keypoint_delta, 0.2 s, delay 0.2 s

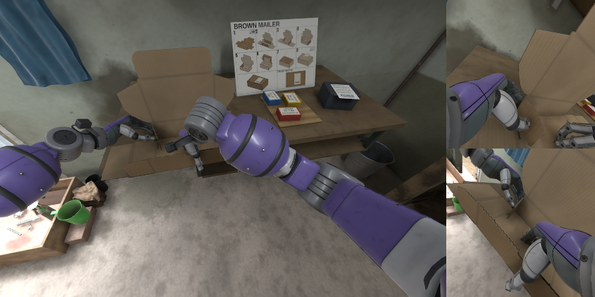R -94 405 336, 3 100 -5, -51 6 86, 93, tips 16 -5 124, 21 103 125, 4 103 125, -13 104 122. L -239 379 423, 85 49 18, 21 0 -98, 42, tips 14 -18 125, 21 -75 125, 4 -76 125, -13 -76 122. Base. Camera 1246, 0 74 67, 100 0 0

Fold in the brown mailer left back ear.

R499513505507492487502504493t499500500i500500500m501507500r500500500 L526511510505483513509483492t502498500i500508501m500508500r500508500
